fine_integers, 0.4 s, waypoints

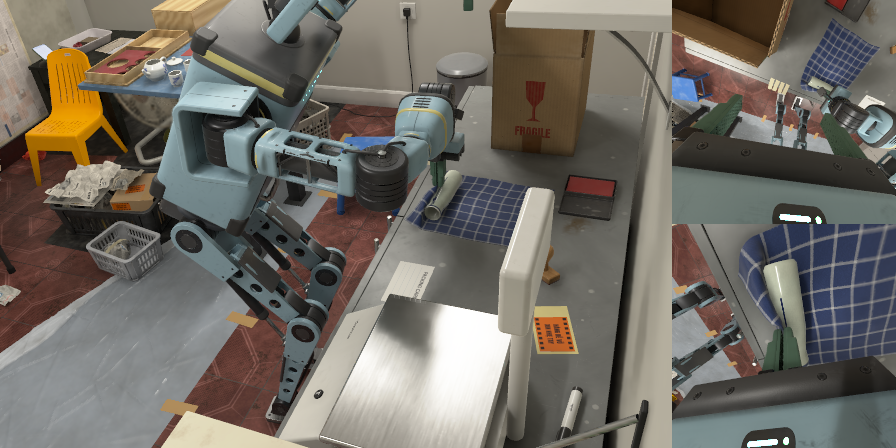R 456 -25 62, 0 0 -100, 98 -20 0, 2. L 511 181 420, 0 0 -100, 0 -100 0, 110. Base. Camera 636 -1317 921, -26 76 -59, 96 24 -12
45567,-2492,6192,-24243,-19884,6,202,51079,18075,41962,-31411,-6,-19,11000,0,0,0

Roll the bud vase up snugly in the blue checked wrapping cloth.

51728,-3674,6174,-24251,-19888,-14,0,51086,18076,41955,-31412,-7,-15,11000,3,9,1
